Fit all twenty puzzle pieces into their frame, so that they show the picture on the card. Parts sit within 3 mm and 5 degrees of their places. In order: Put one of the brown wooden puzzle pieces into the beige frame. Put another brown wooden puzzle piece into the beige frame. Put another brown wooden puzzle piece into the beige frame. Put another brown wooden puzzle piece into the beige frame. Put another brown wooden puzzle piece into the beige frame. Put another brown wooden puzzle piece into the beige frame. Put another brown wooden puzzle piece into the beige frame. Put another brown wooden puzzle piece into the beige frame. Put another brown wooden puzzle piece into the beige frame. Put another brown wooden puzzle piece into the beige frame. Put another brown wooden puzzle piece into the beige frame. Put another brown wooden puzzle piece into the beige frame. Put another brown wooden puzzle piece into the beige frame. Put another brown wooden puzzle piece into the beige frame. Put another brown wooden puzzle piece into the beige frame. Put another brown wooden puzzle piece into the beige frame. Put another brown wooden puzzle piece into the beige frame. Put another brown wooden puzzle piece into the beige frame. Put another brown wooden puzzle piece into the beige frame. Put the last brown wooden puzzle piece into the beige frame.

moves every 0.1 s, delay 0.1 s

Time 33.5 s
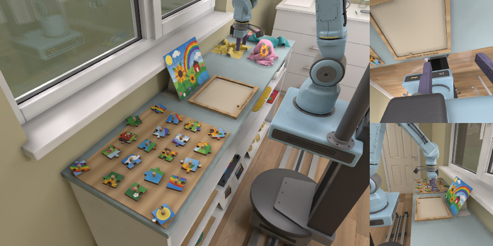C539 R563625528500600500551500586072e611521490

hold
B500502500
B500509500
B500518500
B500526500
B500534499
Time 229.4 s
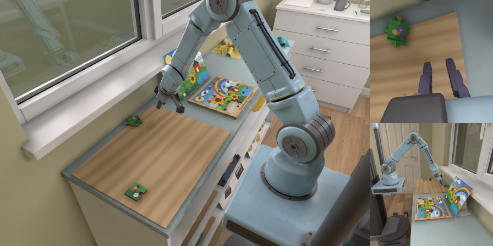C539 R472661467462589524553499585025e529547429

R459507486502491505500
R469510492502494504500
R480511497501497502500
R488510500500499501500
R494508502
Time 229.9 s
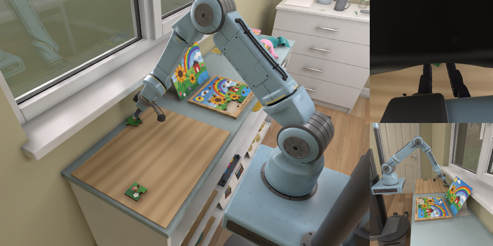C539 R452665461452585521540500592025e520555429

R497506502
hold
hold
hold
hold
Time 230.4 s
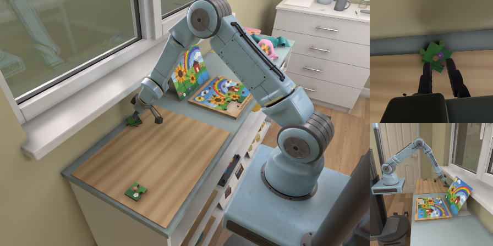C539 R450667461451585521539500592025e518558430

R499502501
R498503501
R497506501
R497507502
R496508502
R495508502
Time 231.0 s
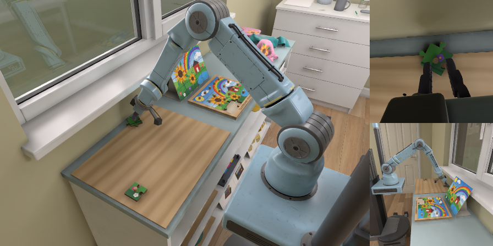C539 R449670462451585521540500592025e517560431

R496506501
R498504501500500500483
R500502502
hold
R501499501
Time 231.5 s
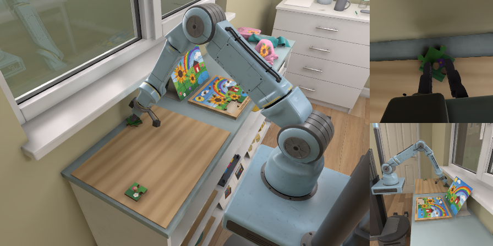C539 R447673463451585521539500592018e515563432

R501498500
R502496500
R503494499500500500496
R504493498500500500504
R504494498
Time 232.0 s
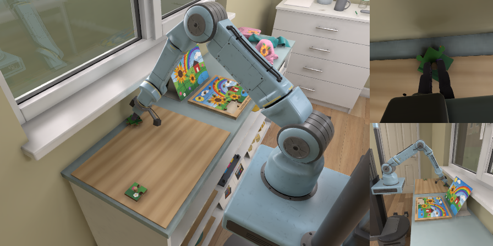C539 R448671463451585521539500592010e516561432

hold
hold
hold
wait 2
R503496500
R508492499500501500500
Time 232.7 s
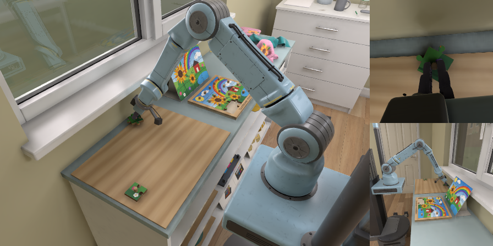C539 R449669462451585521539500592010e517560431

R519487500500503500500
R530484503500506500500
R543484508500510500500
R552487513500513500500
R557492517500515500500
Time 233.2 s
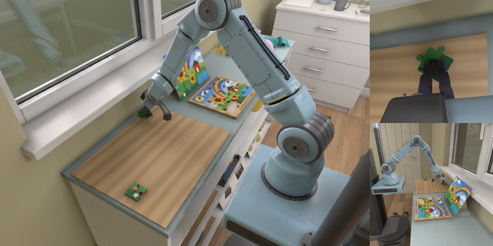C539 R462662464453585526548500588010e525550429

R560497519500517500500
R560500520500518499500
R560500521499518499500
R560500521499518500500
R560500521500518500500
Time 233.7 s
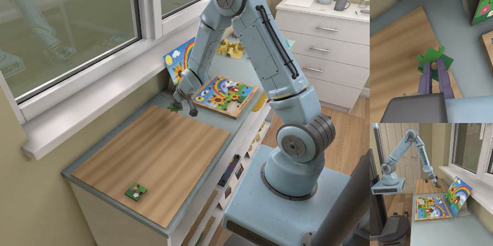C539 R495660474464585539573500568010e536543429

R559500520500517500500
R559500520500517500500
R560501520500517499500
R560501520500518499500
R559500519500518500500
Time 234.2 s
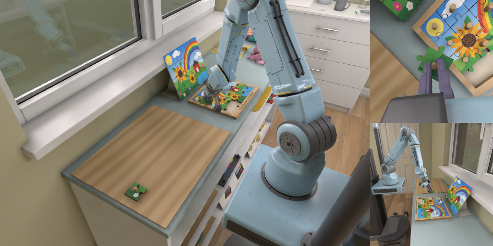C539 R528660485478585548591500541010e549540435

R556500518500516500500
R546503515500513500500
R536506512500511500500
R522509507500507499500
R511512504
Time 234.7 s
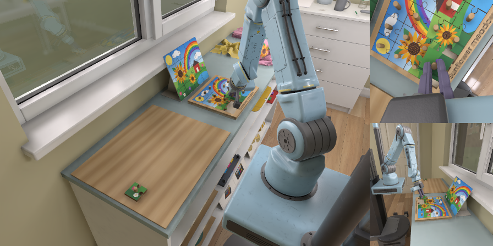C539 R555662494492585552599500514010e561541441

R503513502500501500500
R501513500
R500509499
R500506499
R500503500
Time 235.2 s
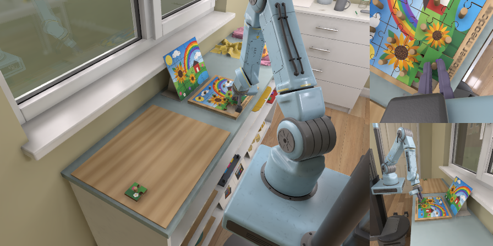C539 R558668495494585552599500511010e560546446

hold
hold
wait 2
R500502500
R500503500
R500504500
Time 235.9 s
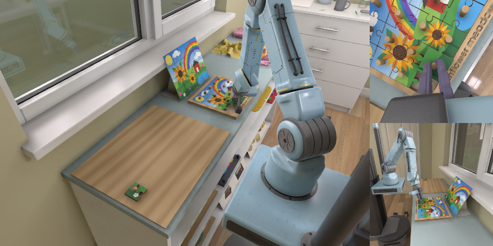C539 R558669495494585552599500511010e560547447

R500504500
R500504500
R500504500
R500504500
R500503500
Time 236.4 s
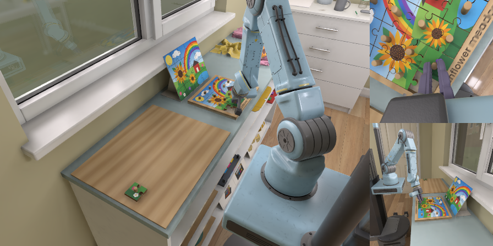C539 R558671495494585552599500511010e560548449

R500502500
hold
hold
R500499500500500500515
hold
R499498500
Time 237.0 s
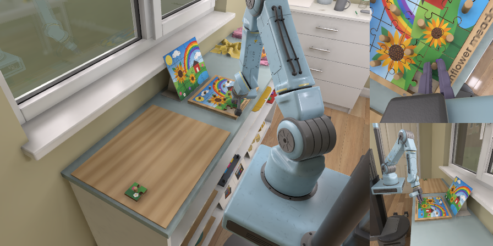C539 R558672495494585552599500511014e560549449

R498498500
R499495500
R500492500
R499486498
R496482495
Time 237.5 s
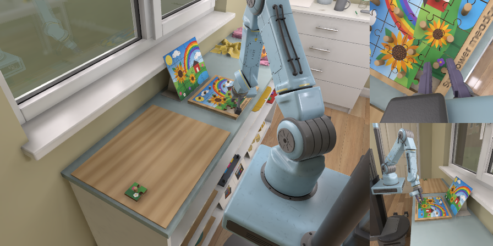C539 R558670495494585552599500511025e560547447

R489481486498499500500
R481483477496499499500
R472489466495499499500
R465495458495498499500
R461499452494498499500
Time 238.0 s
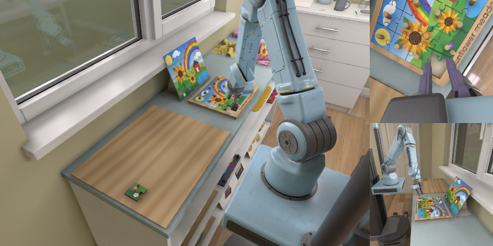C539 R550661485494587548599500512025e554538435

R460501449493499499500
R460501449493498499500
R460501450493498499500
R460500451493498499500
R461500452494498499500
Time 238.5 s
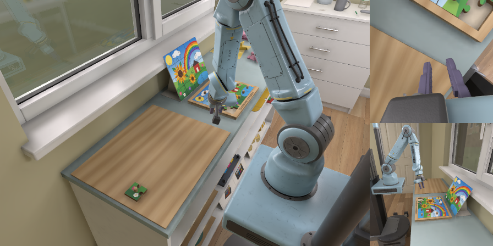C539 R528661458494593537599500515025e536535416

R464501454494498499500
R464501455494499499500
R464500456494499499500
R465500456494498499500
R464501455494498499500
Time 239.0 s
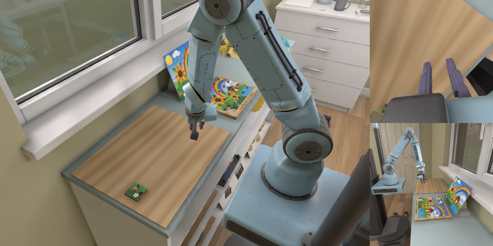C539 R508661432495596526598500518025e523536392

R462501452494498499500
R460500450493498499500
R460500449493498498500
R460500449493498498500
R460501449493498499500
